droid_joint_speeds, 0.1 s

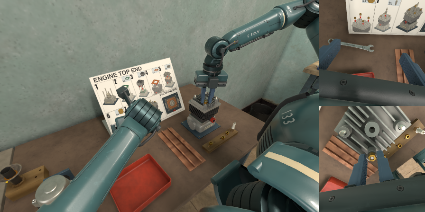R joints 136 16 -123 104 -48 68 100, 399 -44 186, 0 0 -100, -56 -83 0, 20. L joints 113 82 -103 139 -115 64 54, 432 267 183, 69 -13 -71, -18 -98 1, 110. Torso joints 361. Base. Camera 70 389 525, 69 -43 -58, -54 -84 -2

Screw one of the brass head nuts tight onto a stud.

[-0.26, 0.15, 0.37, 0.06, -0.38, 0.23, -1.71, 0.82, 0.00, 0.01, 0.00, 0.01, 0.00, 0.00, 0.00, 0.00, 0.000, 0.000, 0.000, 0.00]
